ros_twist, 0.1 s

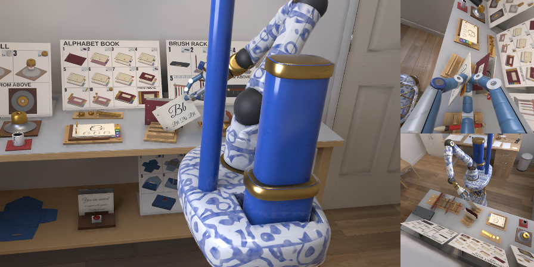R 447 100 965, 22 75 -62, 96 -28 1, 0, tips 0 -8 146, 6 4 145, -5 4 146. Base. Camera -970 426 1476, 88 -24 -41, -23 -97 6

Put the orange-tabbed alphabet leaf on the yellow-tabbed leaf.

twist: {linear: {x: 0.026, y: 0.081, z: 0.034}, angular: {x: -0.93, y: 0.34, z: -0.01}}
gripper: {position: 0.026}
thumb: {thumb_x: 0.000, thumb_y: 0.000, thumb_z: 0.000}
index: {index_x: 0.000, index_y: 0.000, index_z: 0.000}
middle: {middle_x: 0.000, middle_y: 0.000, middle_z: 0.000}
cmd_vel: {linear: {x: 0.000, y: 0.000}, angular: {z: 0.00}}
